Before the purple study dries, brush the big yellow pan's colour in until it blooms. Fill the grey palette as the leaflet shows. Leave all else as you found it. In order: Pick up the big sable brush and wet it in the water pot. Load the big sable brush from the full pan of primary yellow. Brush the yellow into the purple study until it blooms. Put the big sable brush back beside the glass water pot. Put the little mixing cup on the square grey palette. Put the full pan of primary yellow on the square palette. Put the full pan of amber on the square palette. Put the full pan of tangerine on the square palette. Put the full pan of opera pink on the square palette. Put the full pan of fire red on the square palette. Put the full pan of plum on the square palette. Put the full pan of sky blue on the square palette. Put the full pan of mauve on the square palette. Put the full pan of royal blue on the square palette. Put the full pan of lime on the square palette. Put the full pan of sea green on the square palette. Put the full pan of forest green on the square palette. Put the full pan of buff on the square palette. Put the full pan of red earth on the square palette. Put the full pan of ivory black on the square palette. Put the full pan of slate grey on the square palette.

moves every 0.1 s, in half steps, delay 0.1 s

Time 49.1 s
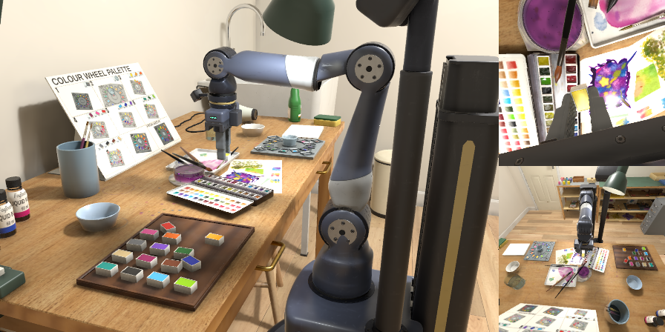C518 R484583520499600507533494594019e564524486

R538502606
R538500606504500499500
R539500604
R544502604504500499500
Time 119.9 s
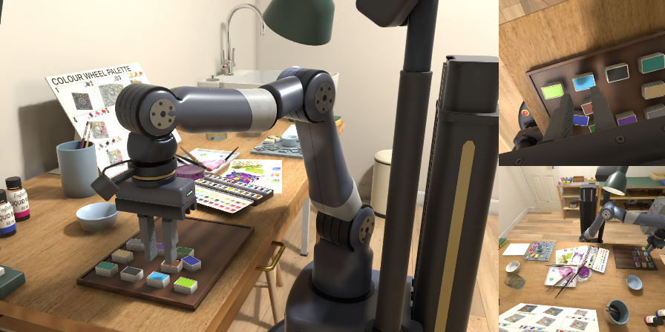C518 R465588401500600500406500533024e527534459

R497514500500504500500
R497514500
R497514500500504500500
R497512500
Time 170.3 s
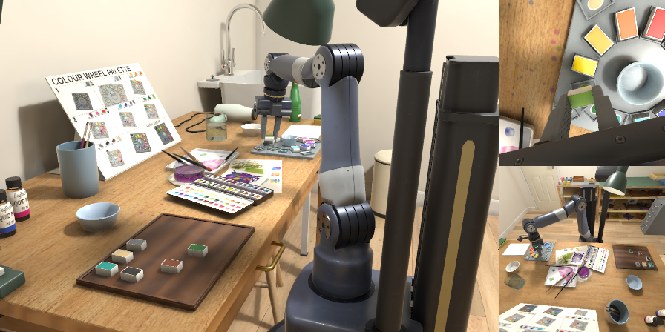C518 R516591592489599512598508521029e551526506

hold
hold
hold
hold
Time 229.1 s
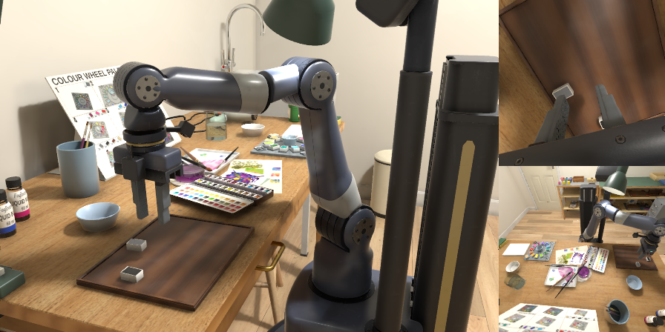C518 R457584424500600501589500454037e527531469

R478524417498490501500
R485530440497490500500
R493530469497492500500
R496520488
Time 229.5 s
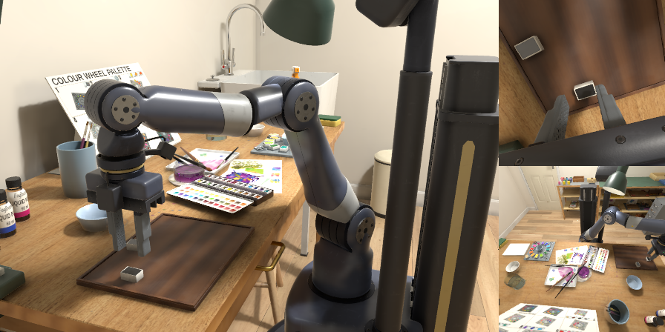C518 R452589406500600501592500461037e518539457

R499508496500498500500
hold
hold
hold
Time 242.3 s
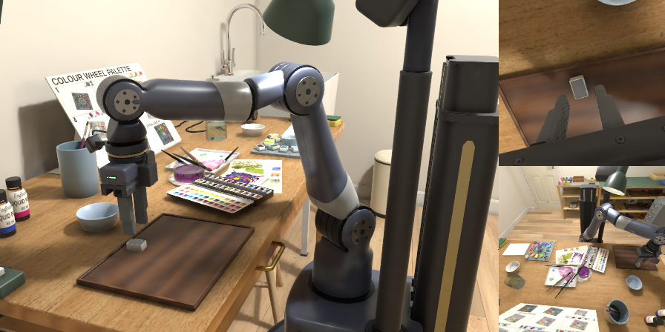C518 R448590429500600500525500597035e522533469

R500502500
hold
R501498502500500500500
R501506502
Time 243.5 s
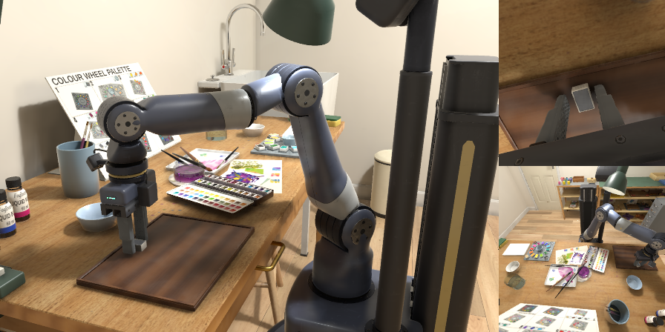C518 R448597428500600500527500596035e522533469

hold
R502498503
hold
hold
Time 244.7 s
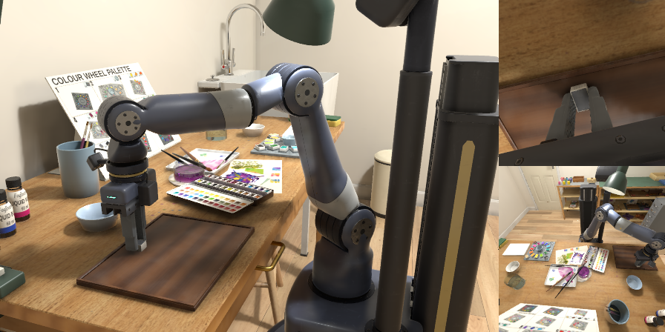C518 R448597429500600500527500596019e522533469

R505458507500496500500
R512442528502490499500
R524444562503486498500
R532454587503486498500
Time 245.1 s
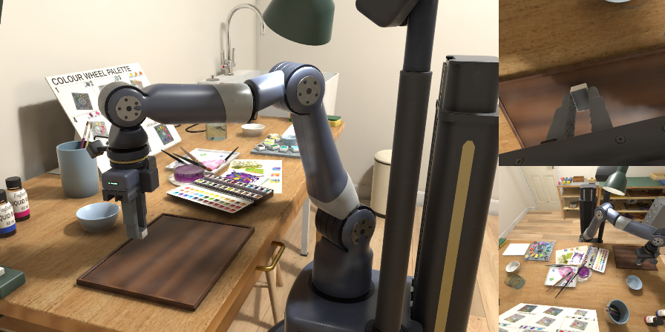C518 R449590431500600501523499597019e524532470

R538470598502488499500
R540484602502490499500
R541492606503490498500
R541496606503490498500
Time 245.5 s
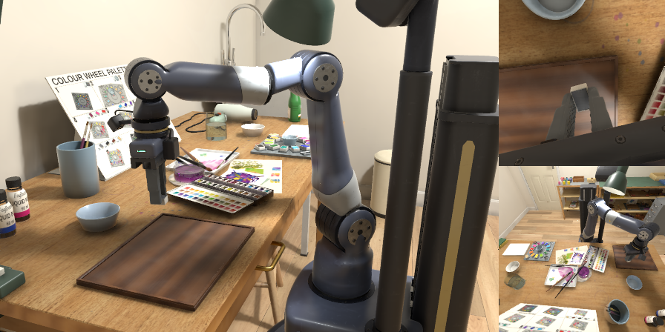C518 R457583451501600502514498599019e535527480

R541498606504490499500
R539500604504490499500
R540500602503490498500
R539500604503488498500
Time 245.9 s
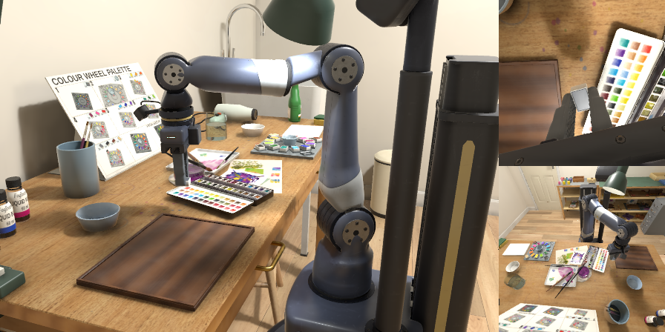C518 R465583474501600504506496600019e547524487

R539498604503488498500
R541498606503490498500
R541500603503490500500
R544500601503490500500
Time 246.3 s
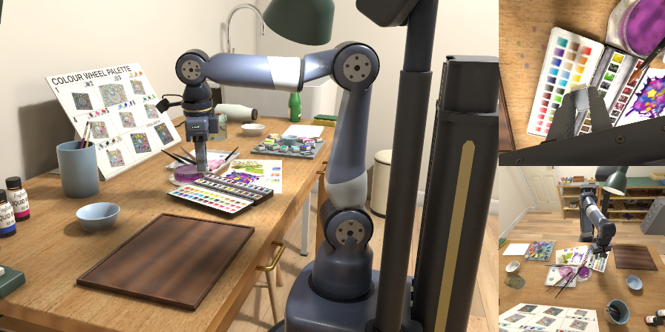C518 R473583497502600506498494600019e556524489

R549500600503490498500
R552500598503488498500
R555500596503488498500
R560498592504490499500
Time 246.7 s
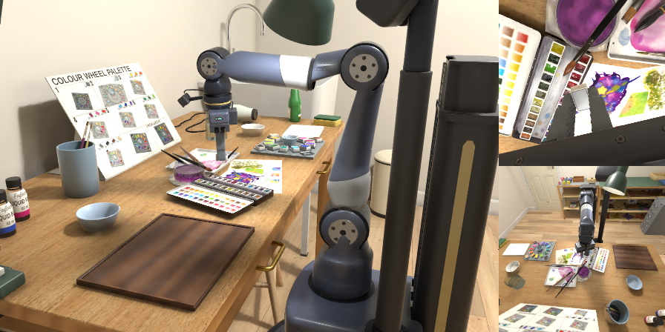C518 R484583519502600507490493599019e562524487

R565498592504490499500
R570500585503488498500
R577500581503488498500
R580500576506488498500
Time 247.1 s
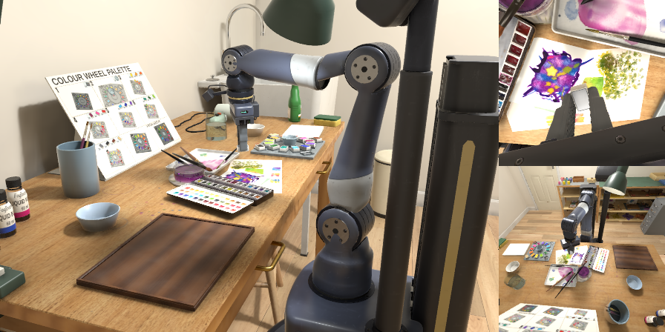C518 R498583538502600509481491598019e565524483

R587500571506486498500
R591500566503488498500
R591500560503490498500
R593504559503490498500
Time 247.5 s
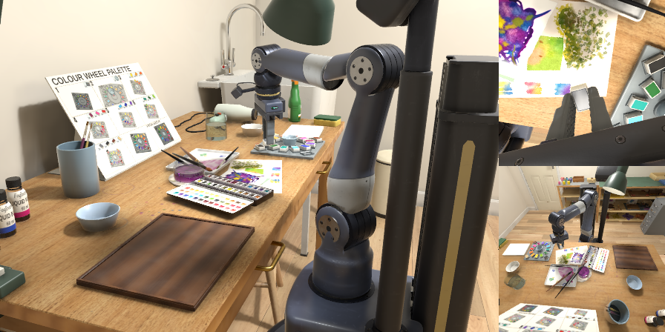C518 R516583553502599512472489595019e565525478

R594510556503490498500
R587518554503490498500
R576528549503490498500
R559534539503488498500
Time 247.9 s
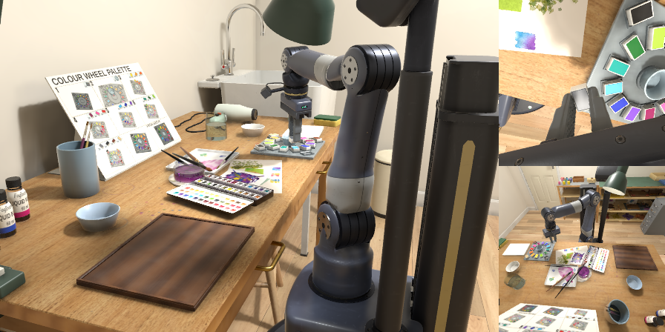C518 R536585565502599514465487593019e561524477

R535536525503490498500
R515528511503494498500
R505514504502496499500
R501502502
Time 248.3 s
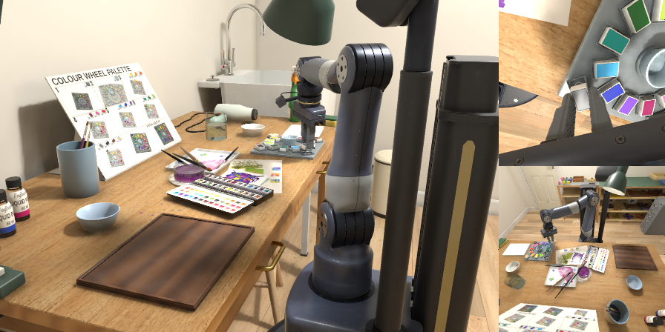C518 R545592571502599516458486590019e559524479

hold
hold
hold
hold
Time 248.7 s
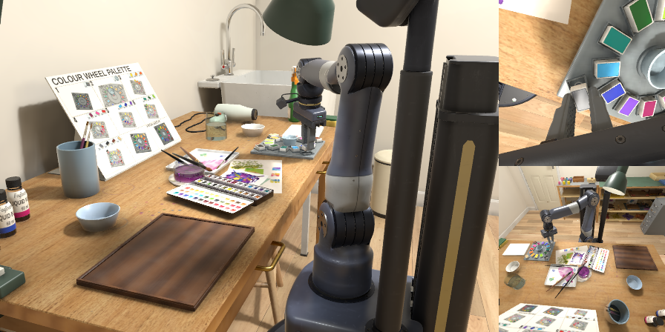C518 R545592571502599516457486589019e559524479

R498500501
hold
hold
hold
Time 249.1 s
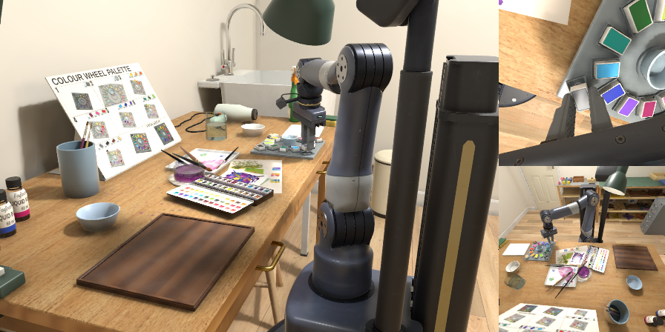C518 R545592571502599516457486589019e559524480

R500506500
R501510502498498501500
R500512503
R500510500
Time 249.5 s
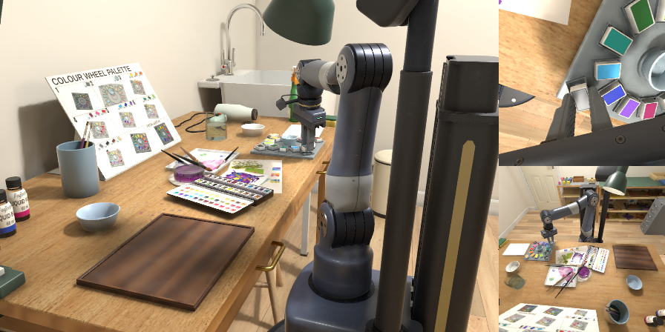C518 R545593571501599516457486589019e559524480

R499506496
R498502494498500501500
R498502497490498502500
R498504501481498504500
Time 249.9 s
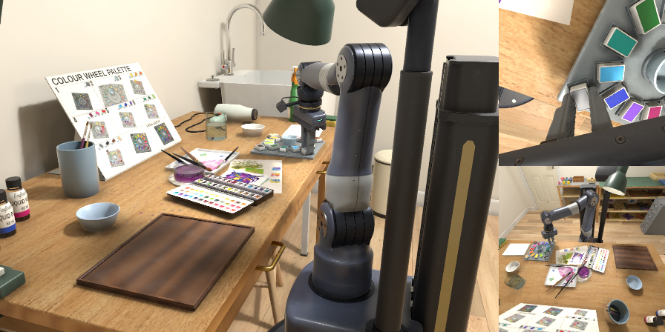C518 R544595571501599515457487589019e559524480

R500506503480500502500
R500506503484500502500
hold
R500502500
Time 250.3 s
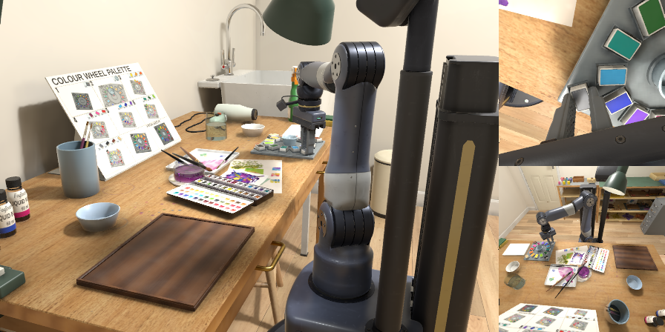C518 R544596571499600502456498590019e557524488

hold
hold
R500500500498500501510
R500500500498500501505
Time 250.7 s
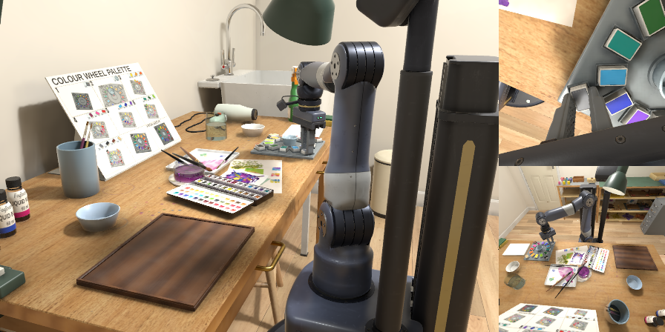C518 R544596571499600501456498590019e557524488

hold
R500500500
R500488500
R500464500
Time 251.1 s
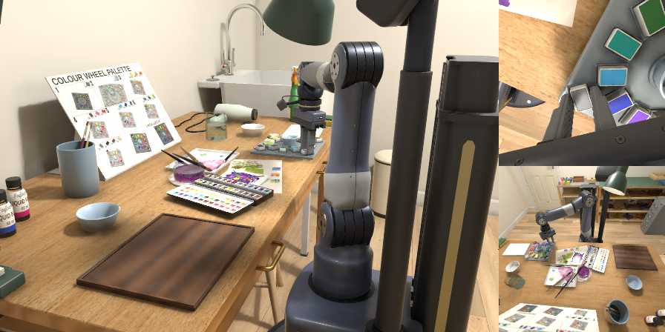C518 R544596571499600501456499590024e557524489

R500438500
R500418500
R500412500
R500422500
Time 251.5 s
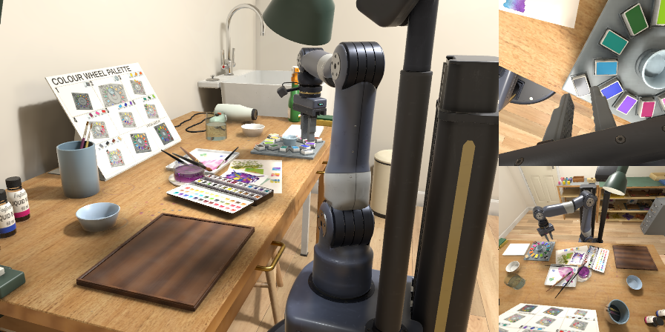C518 R544584571499600501456499590024e558524487

R500440500
R500456500
R500474500
hold
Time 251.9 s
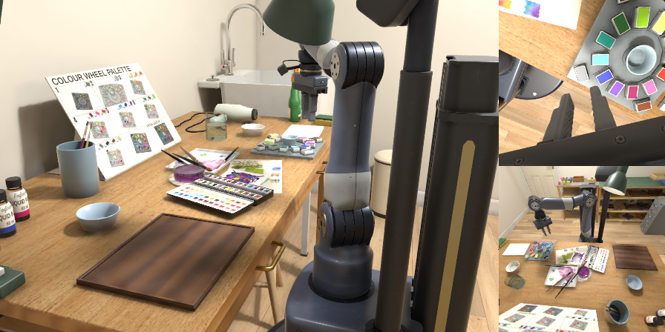C518 R544570571499600501456499590024e557524488

hold
hold
hold
hold
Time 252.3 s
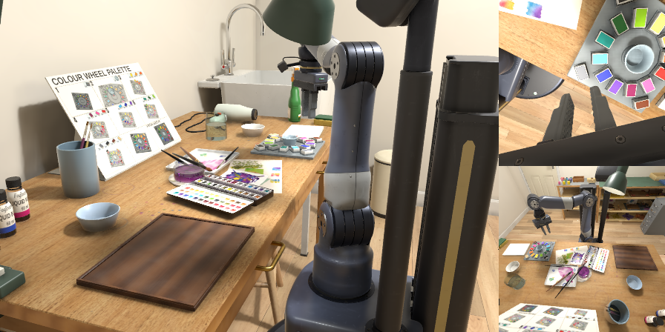C518 R544569571499600501456499590024e557524488

hold
hold
hold
hold
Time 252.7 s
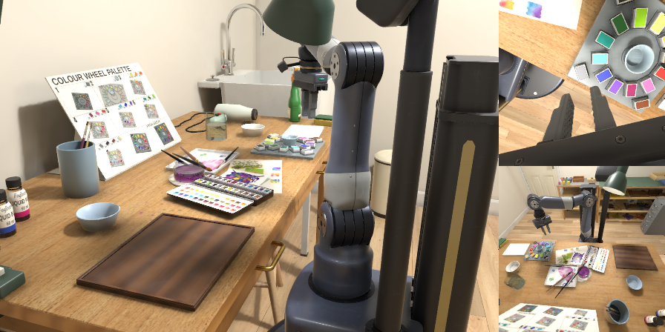C518 R544569571499600501456499590024e557524488

hold
hold
hold
hold
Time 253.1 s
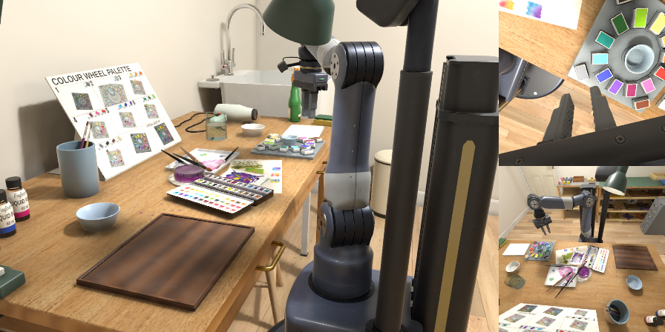C518 R544569571499600501456499590024e557524488

hold
hold
hold
hold
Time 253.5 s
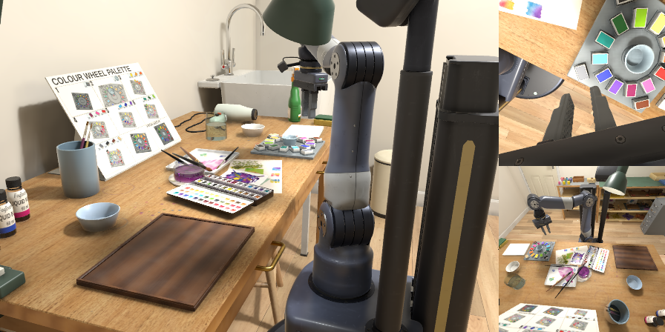C518 R544569571499600501456499590024e557524488

done
